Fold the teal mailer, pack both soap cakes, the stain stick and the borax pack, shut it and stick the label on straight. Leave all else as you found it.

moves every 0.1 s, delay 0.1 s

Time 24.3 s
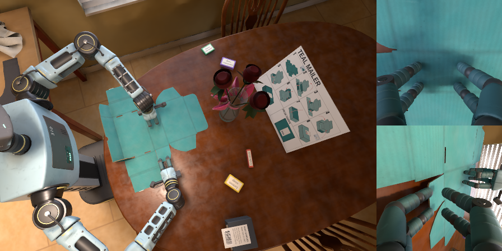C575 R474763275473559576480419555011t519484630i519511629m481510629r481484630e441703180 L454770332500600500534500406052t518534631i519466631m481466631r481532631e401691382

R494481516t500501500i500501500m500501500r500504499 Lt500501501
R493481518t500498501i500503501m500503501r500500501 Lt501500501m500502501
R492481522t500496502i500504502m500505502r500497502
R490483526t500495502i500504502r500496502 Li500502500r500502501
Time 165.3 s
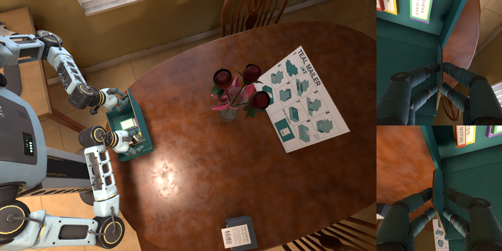C575 R449726288548587504491500600009t518488631i519513631m481513631r481487631e435691211 L429726337539587529440500580000t518510630i519494628m481491629r481507629e360689380

R493503497502498494500i500495500m500500501r500506500 L493503497502503494500t500499500i500498501m500501500r500500501
R490505495503498491500t500501500i500495500r500506500 L489505496504503490500t500493497i500505497m500508497r500494497
R487507494505498487500t500502499i500498499m500497499r500502499 L486507496505503487500t500492497i500507496m500510496r500491496
R484510492506497484500t500505498i500495497m500492497r500505497 L483510495507503484500t500497499i500502499m500504499r500496498
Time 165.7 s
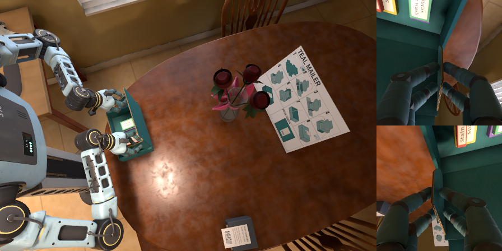C575 R447727287554584508488498599004t519487631i519507631m481513632r481493631e434691209 L427727337546583530442502582000t518510630i519494629m481491630r481508630e358689381

R482512491507496481500t500509497i500491495m500487495r500509495 L481512494508503482500t500497499i500502499m500504498r500496498
R481514491506495480500t500509497i500490495m500486494r500510495 L481513493509505481500i500503499m500506498r500495498
R482515491506494480500t500508497r500508496 L482515494509506481500t500496498i500505498m500507497r500494497
R484516492505493480500e492502492 L483516494510507481500t500495498i500506497m500508496r500493497
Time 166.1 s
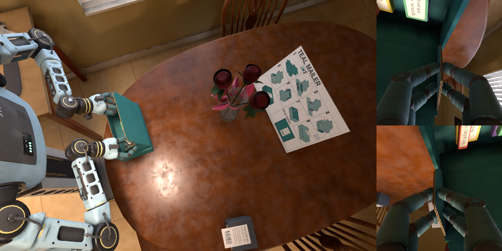C575 R441731285570569516483494598000t519490631i519504629m481512631r481496629e431692205 L422731335563569535446506584000t518510630i519494629m481492630r481507629e350689382

R485518492505493479500 L483518495511507481500m500508496r500492496
R485520492505493478500 L484520494512508480500i500506497
R486522492505494477500 L484522494512506480500e492508491
R487524493506497477500 L486523494511504479500
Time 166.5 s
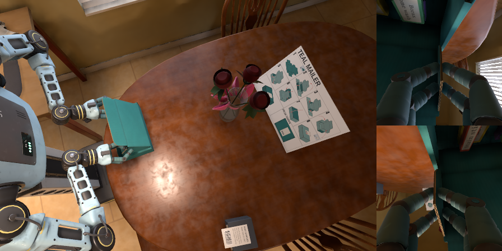C575 R437736282583549526473494596000t519490630i519505629m481511631r481496629e427693202 L417736334579549537455506589000t518509629i519494629m481493629r481508629e344689381

R489524494507499478500 L488523495509502479500r500491496
R490524495508500479500t500505498m500490495r500510495 L490522495508501479500
R493520496506499483500 L493518495506501483500
Ri500489495m500490496
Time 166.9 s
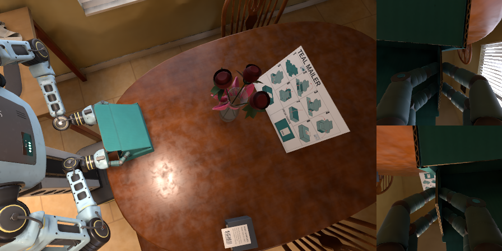C575 R433743281592524531470493595000t519491630i519506630m481510630r481495629e422697205 L413743333589524539458507591000t518509630i519494629m481493629r481508629e343694376

R499506498501500496500 L498504498
hold
L500500499500500500500
L500499499
R500501499t500504499i500491496m500493497r500508496
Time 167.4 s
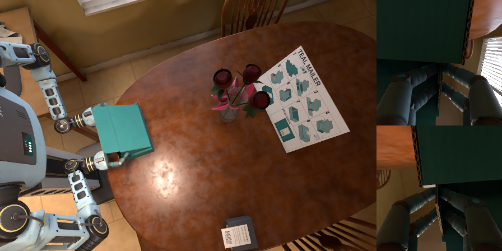C575 R432744280593518532469493595000t519491630i519505630m481510630r481495630e419699207 L412745332590517539459508591000t518509630i519494629m481493629r481508629e343696373

R499501499t500501500i500497499m500498499r500503499e495502497
R495499496499500501500t500499500i500501500m500501500r500499500e491502492
R482491485496499504500t500497500i500503500m500503500r500497500e489497478
R473484471491497510500t500495500i500505500m500505500r500495500e488490462
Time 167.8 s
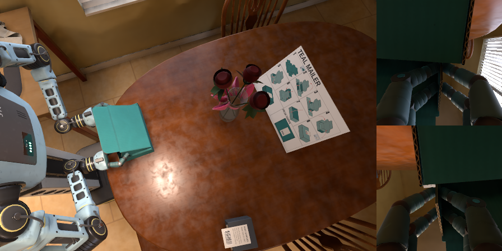C575 R431744280593518532469493595001t519489631i519507630m481511631r481493630e418700206 L413745332590517539459508591000t518509630i519494628m481493629r481508629e343696373

R485484459482494518500t500483500i500521500m500517500r500480500e499473444
R507488453475490525500t500473500i500535498m500531499r500469501e515455436 Li500506497m500509496r500494497
R527493454471486529500t500464500i500545494m500543495r500461501e529438437
R537496460471482530500t500462500i500548488m500549490r500459500 Li500508497
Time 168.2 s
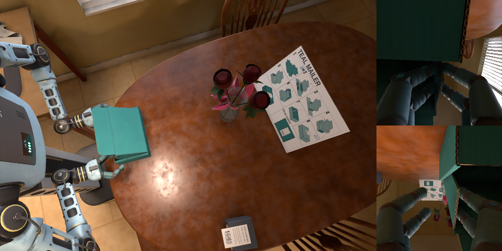C575 R427741268583544533461505592057t519469631i519541632m481539632r481473631e417693191 L412745331591517539460508591000t518509629i519493629m481489630r481505628e343696373

R544500475473476528500t500476500i500535489m500538489 Lr500497499
R547501489477469525500t500487500m500523492 Li500509496
R548491500481464522500t500496499i500505499m500507498 Lm500513495
R544477507485461521500i500489508m500495505
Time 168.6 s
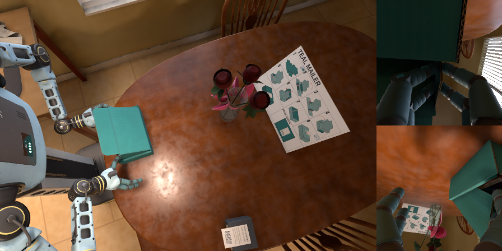C575 R441742260554577534434514574112t519438632i519584620m481589617r481439631e428670176 L412745331591517539460507591000t518509629i519494629m481490630r481505629e343696373

R540467512488459520500i500481511m500486510
R535466517491459521500i500481509m500483510
R531473528495460523500m500482508 Li500507497r500495498
R528480541500463527500m500485506 L499500501500500500500
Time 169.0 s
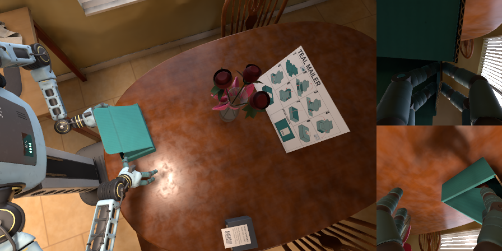C575 R453734263517591537406504535112t519437631i519567630m481576626r481437631e433655173 L413745332590517539459507591000t518509630i519494629m481491630r481506629e343696373

R517491558509470532500i500497501
R506499572516479535500
R496507579519486537500
R492511582520490537500
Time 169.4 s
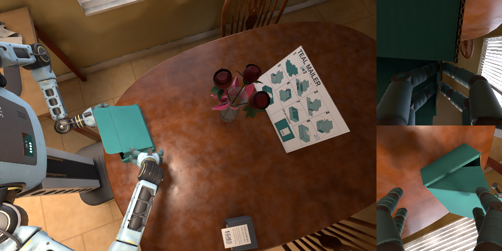C575 R457732282471585544406467501110t519437631i519563631m481564631r481437631e446657188 L413745332590517539459507591000t518509630i519494629m481491630r481506629e343696373

R489514579520491536500e506549588
R486516575519493535500e494547597
R481519555515495527500e487537579
R476522531510497517500
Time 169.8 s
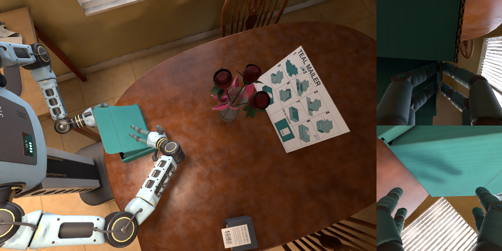C575 R454736308435554553428433480110t519437631i519563631m481564631r481437631e450673216 L413745332590517539459507591000t518509630i519494629m481491630r481506629e343696373

R479519510
R487511501
hold
hold
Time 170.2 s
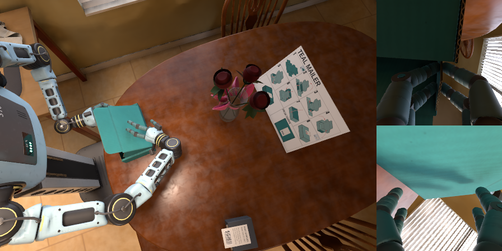C575 R448741313429544555436428475110t519437631i519563631m481564631r481437631e446680229 L412745332590517539459507591000t518509630i519494629m481491630r481506629e343696373

hold
R497503499 Lt500496499i500506497m500510496r500496499
R495506498500500501500 Lt500498499i500503498m500504498r500499499
R493509497 L497500499t500501500i500499500m500499500r500501500
R493509497500499501500 L493498497t500503500i500497500m500497500r500503500
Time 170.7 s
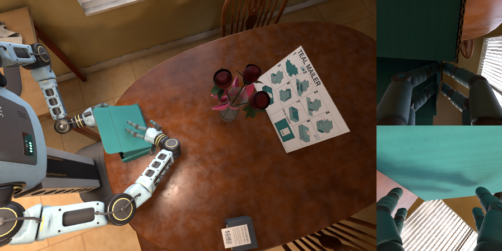C575 R447743312429544555436428475110t519437631i519563631m481564631r481437631e446681229 L412745332590517539459507591000t518510630i519494629m481491630r481507629e343696373

R495506498 L475490489502501500500t500505500i500495500m500495500r500505500
L458481480506503500500t500506500i500492501m500494500r500508501
L451477474517508500500t500505501i500492502m500494501r500508501e486500497
L456478472528513500500i500493502
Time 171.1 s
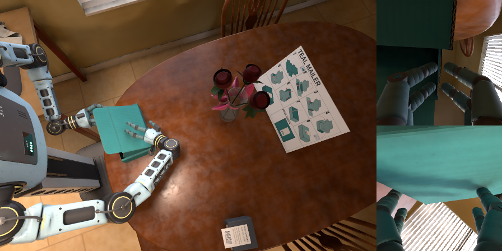C575 R446744312428543555437427475111t519437631i519564631m481564631r481437631e445682229 L404741328591517538461504592011t518516630i519488629m481486630r481512630e340696373

Ri500498501 L467481473536517500500r500504501
L476483476539519501500
Ri500497501 L480485478540520501500i500498500
L482485479540520501500
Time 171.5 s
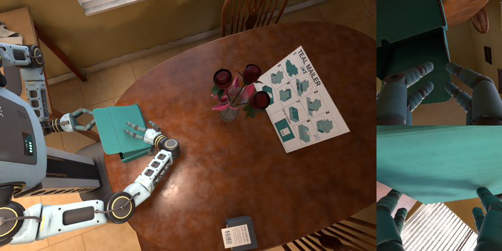C575 R446744312428543555437427475112t519437631i519565631m481564631r481437631e444682230 L393735319597506524479467592018t518518631i519483631m481483631r481517631e337695373

L484484479540520500500i500499500
Ri500496501 L488482477540520500500e502490514
L497476474540519499500e505489515
L506469470540519499500e508488516
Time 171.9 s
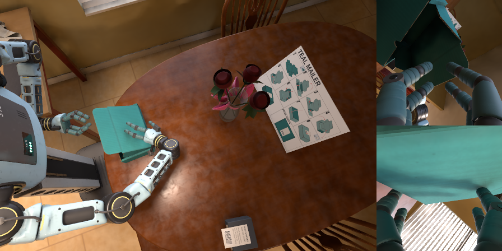C575 R446744312428543555437427475111t519437631i519564631m481564631r481437631e444682230 L389729312600501502499428570019t518518631i519482631m481483631r481517631e337693376

L517461465540519498500
Ri500496502 L525455462540519498500
Ri500495502 L532453461540519499500
L536456464538519499500
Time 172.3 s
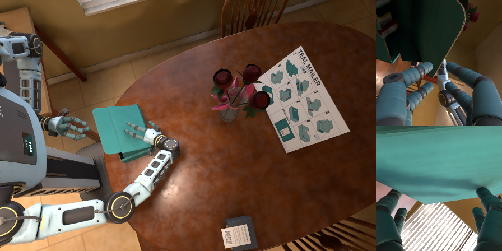C575 R446744312428543555437427475111t519437631i519564631m481564631r481437631e444682230 L395717300598504482509405529019t518518631i519482631m481483631r481517631e339689381

L536471477529515501500
L533488490518510503500
L522499499
Ri500494502 L512502501
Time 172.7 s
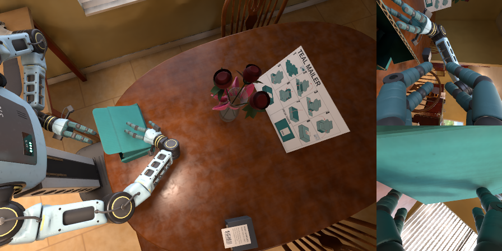C575 R446744312428543555437427475111t519437631i519564631m481564631r481437631e444682230 L406708293594514470513401496019t518518631i519482631m481483631r481517631e344687383

hold
hold
Ri500494502
Ri500494502
R498500499 L503500501t500495500i500504500m500504500r500495500e505499501
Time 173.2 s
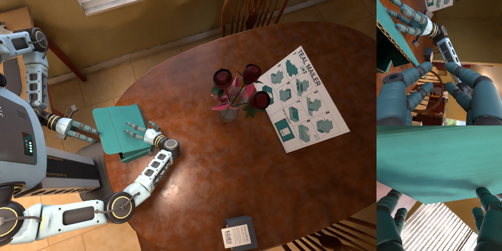C575 R446744312428543555437427475111t519437631i519564631m481564631r481437631e444682230 L408709293594515469514401495019t518518631i519482631m481483631r481517631e345687384

R497500498 L509502503e508497503
Ri500494502 L510506503i500504500m500504500
R496501498 L504513501500500499500t500495500i500504500m500504500r500495500
R496501498t500501501 L496518498499500497500t500495500i500504500m500504500r500495500
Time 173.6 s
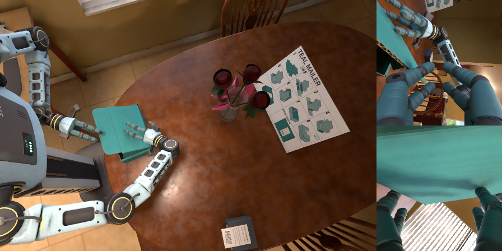C575 R445744312428543555437427475110t519436630i519563631m481564631r481437631e445682229 L411710294594515469514401495010t518513631i519487631m481486631r481513631e347686385

R495501497i500495501 L493523497498500495500t500495500i500503501m500504500
R495500497 L494525498497500492500t500495500i500501502m500504500r500495500
R494501498 L498526499497500490500t500495500i500500502m500504500r500495500
R494501498t501505502i500501500 L500528499497501489500i500499502m500504500
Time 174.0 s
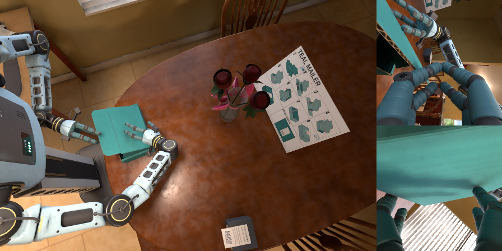C575 R444744311429544555436428474110t517432629i519559632m481564631r481437631e444682228 L408716293595509469508400497000t518509632i519497629m481491631r481508631e347688383

R494502497t502508503i500504499 L502531499497501489500i500498502m500504500r500497500
R494502497t503512504i500505498 L504533500497501490500t500494497i500499500m500504498r500496498
Rt503515505i500505498 L506533500497501491500t500492497i500499500m500505498r500494498
Rt503516506 L508530501498501493500
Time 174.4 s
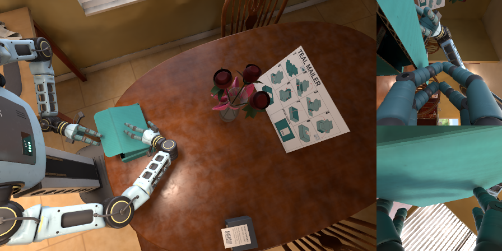C575 R444744311429544555435429474112t517429628i519561632m481564631r481437631e445682226 L406726293595498470498400501000t518509632i519498629m481493631r481506631e347692378

R496501498t504515505i500503499 L505525501498501495500t500494498i500502499r500495498
R497500500t503513504i500501500 L503521501499501496500
Ri500499501 L504517501t500496498
R498499501499499499500 L506516502i500503499e509504494
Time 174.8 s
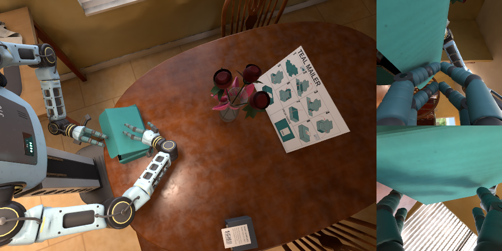C575 R444745311429544555435428474109t520440632i519565630m481564631r481437631e444682226 L409734293595492469492400503000t518507632i519495630m481493631r481505631e350696373

R497500500499497495500t501506501 L509515503e510503495
R496500500499496493500t500505501 L510515504501500501500t500496498i500502499
R496500500499497494500t500503501 L511513505501500503500i500499500
R496501499500498496500 L511511504502500505500t500495498
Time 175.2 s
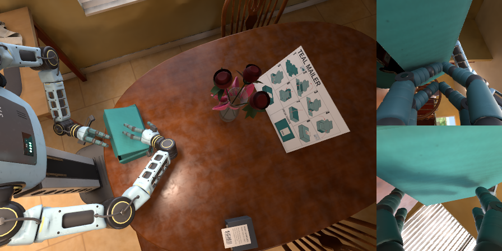C575 R443745311430548553432432473106t520441632i519563631m481564631r481437631e445682226 L411739294595491469491400502000t518509632i519498628m481493631r481505631e352697371

R496501499500499496500t499503501 L510511504502500507500m500504498
R496501499500499497500t499503501 L508510503502500507500t500495498i500497501
Lt501491496i500503499m500509496r500491496
Lt501488495i500509496m500513494r500487493
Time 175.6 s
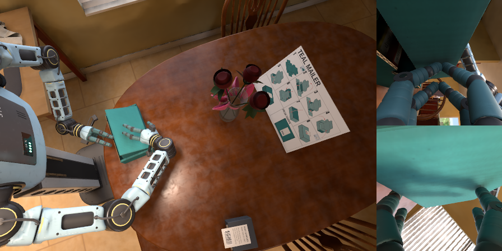C575 R443745311432552552429435472109t518438632i519563631m481564631r481437631e446681224 L413742295595498468498400500000t517509632i519496629m481492631r481505631e353697372

Rt501504501
Rt501503501 Li500510496
hold
R497500499500499500500 L501501501t501489496
R494502498500498497500 L499504499
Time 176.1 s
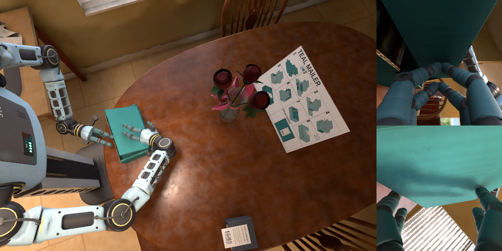C575 R443746311432552552429435472109t518438632i519563631m481564631r481437631e446681224 L414743295595499468499400500000t517508631i519497629m481493631r481504631e353696372

R491503497500497493500i500500499 L496508497500499501500t501489495i500510495
R490504497501497490500 L495510496t501495498i500502499m500504498r500496498
R490504497501497489500 L495509497501499502500t501496498r500497498
R492505497501497489500t501503500e504494492 L496505498501500503500i500502499m500503498
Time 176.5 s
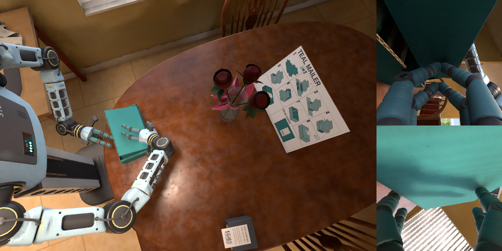C575 R442746310434556550426440470109t518437631i519563631m481564631r481437631e446680222 L413745295595500469500400500000t517507631i519496630m481493631r481505631e352697371

R493505498501497489500i500501500 L495499499501500505500t501496498i500505498m500506497r500494497
R493506498501497487500 L483490505497497511500t501494497i500510495m500510495r500490495
R493507498501497485500 L471483512491493518500t501493496i500512494m500512494r500488494
R492509498501497483500t500501501i500500501 L468481527483489522500t501496498i500507497m500507497r500493496
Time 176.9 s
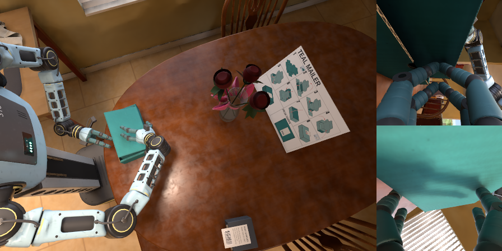C575 R440747310440564549420450468108t519439631i519563630m481564631r481437631e447678220 L410746294595505470505400500000t517505630i519494630m481493630r481505630e351697371

R493508499501497482500t500500501 L472482540477486521500t501493496i500510495m500510495r500489494
R493508499501498482500t500499500 L478484550473484519500t500492496i500511495m500511495
R494507499501498483500t500498500 L483484554471482518500t500491496r500488494e479461534
R495506499502499486500t499498499 L490485553471481517500m500512495
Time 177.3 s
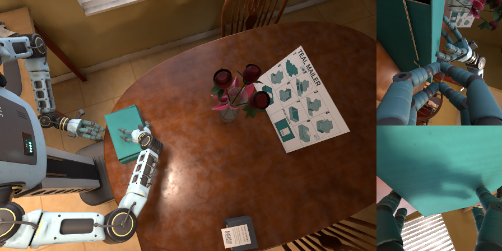C575 R439750310452574547413466465108t519439632i519563631m481564631r481437631e448676217 L401740306595523480528407524000t518506630i519495629m481493630r481505630e341688382

R495505499502499489500 L498485551471480517500
R497503499502500492500 L510487547472479517500t500491496i500512495
R498502499 L521488544473477516500t500496499i500503500m500503499r500496499
R498502499501500497500 L531489542474476516500t500497499r500497499
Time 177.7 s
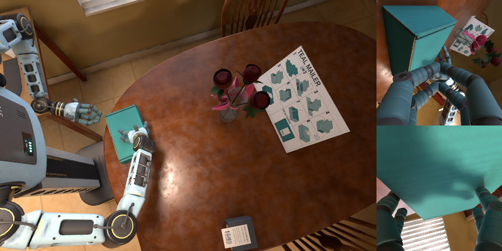C575 R437752310462579548410479463110t518437631i519563631m481564631r481437631e449675215 L399736324592538490536428560000t518506631i519495629m481493630r481505630e335674392

L535491541474476516500
L538494542475477516500
Ri500499500 L540497541475476517500i500503498m500503498
L542494537477476519500
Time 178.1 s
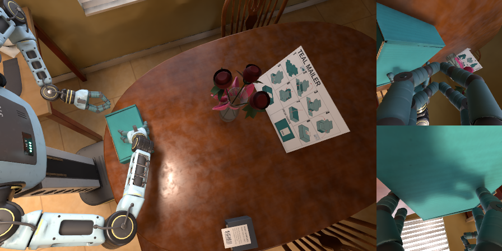C575 R437752310463579549409481463110t518437631i519564631m481564631r481437631e449674215 L410734338584553500527457586000t518507631i519494631m481493631r481506631e335665397

L543487531480476522500
L542473521483476525500
L538458511486477528500t500497499i500503499e545490506
L525442501487479530500
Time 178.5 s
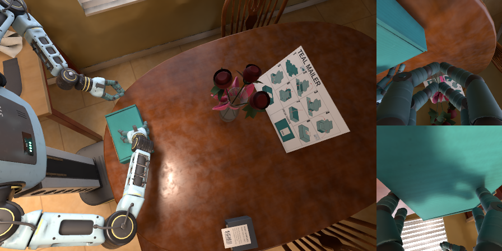C575 R437753310464580548409481463110t518437631i519563631m481564631r481437631e449674215 L425731350569572507508484598000t518507631i519494630m481492630r481505631e341661399

Ri500499501 L509430496488480532500
R499500499 L488425492489480533500
L474427491489480533500
Ri500498501 L478434493489480532500
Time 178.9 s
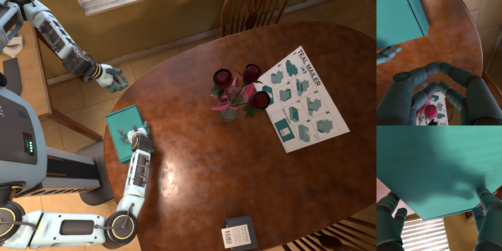C575 R438753310463579548409481463111t518437631i519564631m481564631r481437631e449674215 L430710351538592508486497599000t518507631i519494630m481492630r481505631e355655401

L489443496490481531500i500503499
L499461498493487523500
L501479499496493513500
Lt501498499
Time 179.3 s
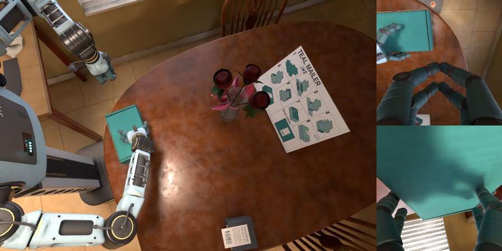C575 R437752309464579549409481463110t518437631i519563631m481564631r481437631e449674215 L424691349505600501466501594000t518507631i519494630m481492630r481505631e366650400

hold
hold
Ri500498500
R502487499499501500500t500512500i500488500m500488500r500512500 Lt500500499i500500499m500501499r500499499
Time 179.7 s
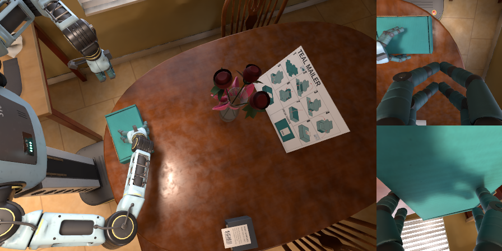C575 R437752309464579549409481463110t518437631i519563631m481564631r481437631e449674215 L424689349501600500464500593000t519507631i519494630m481492630r481505631e368650399

R508462498497504502500e510479492 Lt500509500i500491501m500493501r500508500
R513442492494511503500t500512500i500489500m500488500r500512500e514466483 Lt500518500i500480501m500483501r500519501
R515437481490520503500t500496500i500490500m500489500r500511500 L499500499t500520500i500479501m500481501r500521501
R514443471486528503500i500490500m500489500r500512500 Lt500513500m500486500
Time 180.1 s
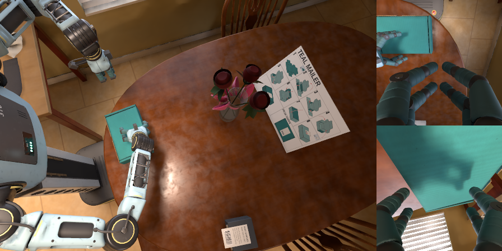C575 R440743309465580548408479468088t518449631i519552632m481553631r481448631e452669212 L424689349500600500464500593012t519515631i519487631m481487631r481512631e368650399

R513450465484533502500i500489500m500489500r500512500 Li500493500r500508500
R513454464483535502500i500490500m500489500r500511500 Lt500501500m500498500
R513457464482535502500i500489500m500489500r500512500
R513458464482535502500i500489500m500488500r500512500 Lt500499500
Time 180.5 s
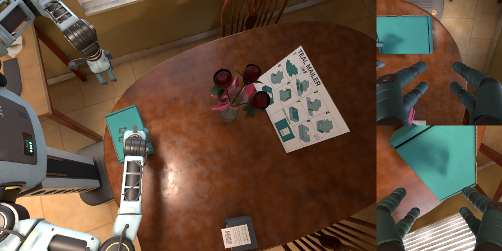C575 R445726299479587544404474505084t518442631i519541632m481541631r481461631e453656201 L424689349501600500464500593039t519528631i519473631m481473631r481527632e368650399

R513458464482535502500i500489500m500488500r500510500 Lr500499500
R513458464482535502500i500495500m500495500r500505500e497473485 Li500501500
R513457464482535502500i500494500m500495500r500503500e498472490 Lt500499500
R513458464482535502500t500510501i500488497m500488497r500512497 L500499500
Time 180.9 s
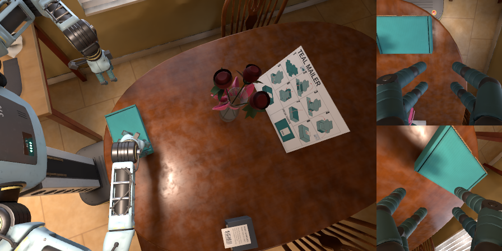C575 R450712287492595531415477547073t518441631i519530632m481529631r481472631e452648194 L424689349500600500464500593038t519527631i519473631m481473631r481527632e368650399

R513458465482535502500t500504500i500497500m500498500r500501500
R513458465482534502500t500511500i500499500
R513457465482534502500t500510500m500504501r500496501
R511465470484529501500t500510499
